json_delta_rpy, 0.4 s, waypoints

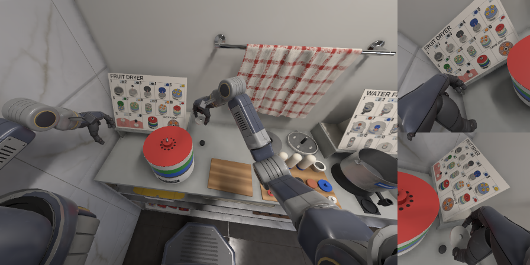R 570 40 1051, -4 6 -100, 69 73 2, 31, tips 15 13 124, 15 75 126, 6 44 69, -10 40 61, -22 40 56. L 429 413 1073, 0 0 -100, -100 -7 0, 69, tips 15 -5 124, 24 -88 125, 6 -89 125, -10 -40 66, -21 -39 59. Base. Head 5 50. Camera 110 8 1501, 64 6 -77, 9 -100 0

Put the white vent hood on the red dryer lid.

{"right": {"position": {"x": -69.3, "y": 64.1, "z": 29.6}, "rotation": {"roll": -0.1, "pitch": 0.5, "yaw": 0.3}, "grip": 0.17, "thumb": {"thumb_x": 0.6, "thumb_y": 4.7, "thumb_z": -0.2}, "index": {"index_x": 0.0, "index_y": -4.0, "index_z": -1.0}, "middle": {"middle_x": 0.0, "middle_y": 0.0, "middle_z": 0.5}, "ring": {"ring_x": 0.0, "ring_y": 0.5, "ring_z": -0.6}, "little": {"little_x": 1.0, "little_y": 0.0, "little_z": -1.0}}, "left": {"position": {"x": 0.0, "y": 0.2, "z": 0.1}, "grip": 0.72, "thumb": {"thumb_x": 0.1, "thumb_y": 0.0, "thumb_z": 0.0}, "index": {"index_x": 0.0, "index_y": -0.2, "index_z": 0.0}, "middle": {"middle_x": 0.0, "middle_y": -0.2, "middle_z": 0.0}, "ring": {"ring_x": 0.0, "ring_y": 0.2, "ring_z": -0.8}, "little": {"little_x": 0.2, "little_y": 0.0, "little_z": -0.3}}, "base": {"forward": 0.2, "left": 0.0, "turn_left": 0.0}, "head": {"pan": 0.1, "tilt": -0.2}}
